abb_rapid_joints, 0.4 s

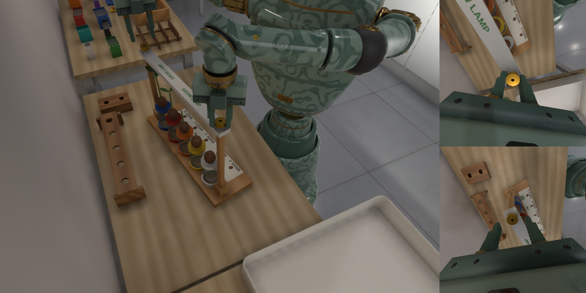R joints 125 81 -86 113 163 -142 39, 389 -405 356, 6 7 -100, -79 61 0, 50. L joints 117 -3 -92 53 147 -121 124, 557 -26 326, 0 0 -100, -43 90 0, 27. Torso joints 280. Base. Camera 984 238 821, -55 -35 -76, -52 85 -1
T_ROB_R: MoveAbsJ [125.3,81.0,-85.9,112.6,163.3,-142.5,39.4], vmax, fine, tool0;
T_ROB_R: g_MoveTo 50.3;
T_ROB_L: MoveAbsJ [116.8,-2.8,-92.2,53.4,146.8,-120.6,123.6], vmax, fine, tool0;
T_ROB_L: g_MoveTo 27.0;
Set_torso [280.5];
Set_base [0.0,0.0,0.0];

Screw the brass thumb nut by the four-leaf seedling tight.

T_ROB_R: MoveAbsJ [132.8,78.4,-98.1,112.9,161.0,-141.0,36.0], vmax, fine, tool0;
T_ROB_L: MoveAbsJ [116.9,-2.7,-91.9,53.6,146.9,-121.0,124.1], vmax, fine, tool0;
T_ROB_L: g_MoveTo 18.9;
Set_torso [279.1];
Set_base [-0.1,-0.1,0.0];
